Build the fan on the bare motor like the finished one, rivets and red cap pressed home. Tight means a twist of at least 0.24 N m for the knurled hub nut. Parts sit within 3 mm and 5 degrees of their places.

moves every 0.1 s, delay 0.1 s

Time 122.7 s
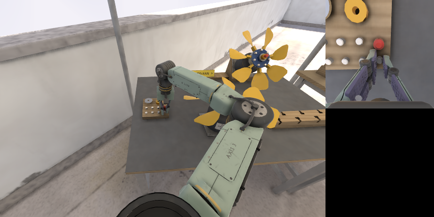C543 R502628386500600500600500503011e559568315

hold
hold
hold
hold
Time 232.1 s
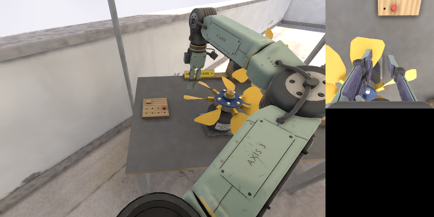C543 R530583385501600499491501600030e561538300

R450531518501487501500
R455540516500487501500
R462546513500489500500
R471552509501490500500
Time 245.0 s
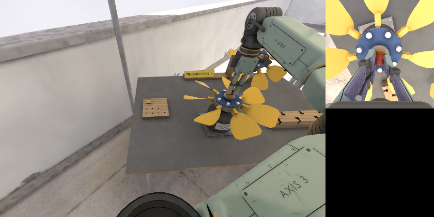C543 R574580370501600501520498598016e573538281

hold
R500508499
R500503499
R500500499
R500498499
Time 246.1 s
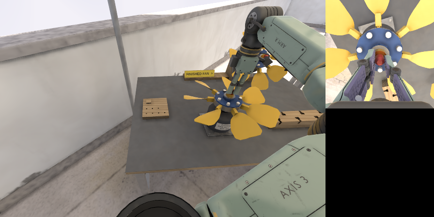C543 R574579369500600501520499598020e573538281

hold
hold
hold
R500486500500500500540
R500471500500500500540e495496507
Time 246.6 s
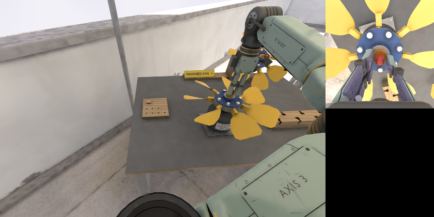C543 R574579369500600500520500598026e572538281

R500456500500500500540e491494512
R500451500500500500540
R500457500500500500540
R499468500500500500540
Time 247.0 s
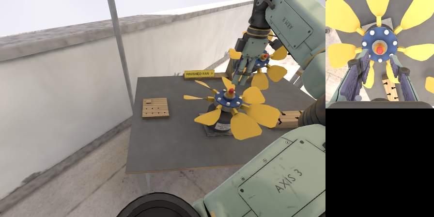C543 R574566369500600500520500598042e568534285

R500483501500500500534
hold
hold
hold
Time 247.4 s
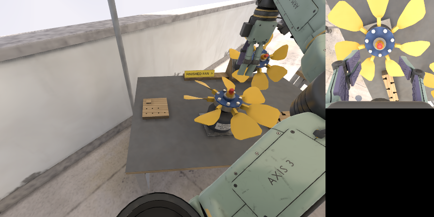C543 R574554369500600500520500598082e565531288

hold
hold
hold
hold
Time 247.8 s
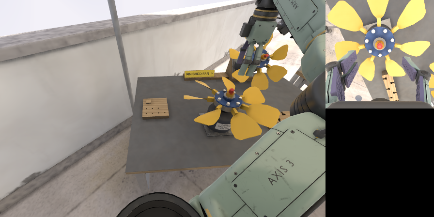C543 R574554369500600500520500598089e565531288

hold
hold
hold
hold
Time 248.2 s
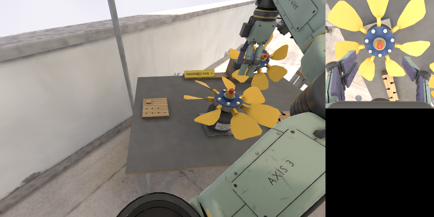C543 R574554369500600500520500598089e565531287

done
